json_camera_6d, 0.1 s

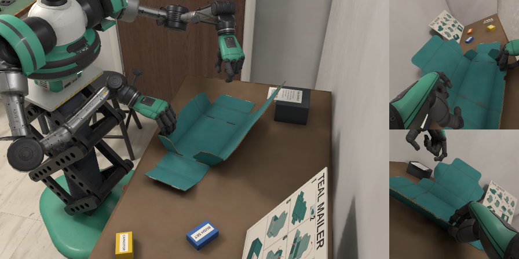R -78 -10 1307, 42 73 54, 82 -5 -57, 0, tips 16 40 124, 25 52 125, 3 53 125, -12 52 121, -27 50 109. L 93 -170 1332, -11 80 59, -34 -59 73, 32, tips 16 -15 108, 16 -79 109, 6 -43 74, -10 -40 66, -22 -39 60. Base. Camera 861, -2 -78 -63
{"right": {"position": [-0.078, -0.010, 1.307], "rotation": [0.393, -0.676, 0.623, 0.820, -0.048, -0.570], "gripper": 0.000, "thumb": [0.016, 0.040, 0.124], "index": [0.025, 0.052, 0.125], "middle": [0.003, 0.053, 0.125], "ring": [-0.012, 0.052, 0.121], "little": [-0.027, 0.050, 0.109]}, "left": {"position": [0.093, -0.170, 1.332], "rotation": [-0.933, 0.119, -0.339, -0.341, -0.588, 0.734], "gripper": 0.032, "thumb": [0.016, -0.015, 0.108], "index": [0.016, -0.079, 0.109], "middle": [0.006, -0.043, 0.074], "ring": [-0.010, -0.040, 0.066], "little": [-0.022, -0.039, 0.060]}, "base": [0.000, 0.000, 0.000]}

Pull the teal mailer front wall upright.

{"right": {"position": [-0.088, -0.001, 1.299], "rotation": [0.357, -0.684, 0.636, 0.836, -0.069, -0.544], "gripper": 0.000, "thumb": [0.020, 0.072, 0.107], "index": [0.020, 0.035, 0.116], "middle": [0.005, 0.044, 0.121], "ring": [-0.012, 0.049, 0.119], "little": [-0.026, 0.048, 0.109]}, "left": {"position": [0.093, -0.170, 1.332], "rotation": [-0.933, 0.119, -0.339, -0.341, -0.588, 0.733], "gripper": 0.032, "thumb": [0.016, -0.015, 0.108], "index": [0.016, -0.080, 0.109], "middle": [0.006, -0.043, 0.074], "ring": [-0.010, -0.040, 0.066], "little": [-0.021, -0.039, 0.060]}, "base": [0.000, 0.000, 0.000]}
